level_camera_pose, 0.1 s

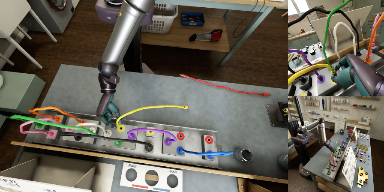R -111 553 123, 51 66 -56, -74 0 -68, 3, tips 15 34 124, 16 59 125, 7 45 63, -10 43 56, -22 42 51. Base. Camera 1506, 1 91 42, 100 -1 0
R472638281551566444426500432003t500500500i500500500m500500500r500500500l500500500 B500500500

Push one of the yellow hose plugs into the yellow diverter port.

R474639279551566444426500432000t505518494i503484494
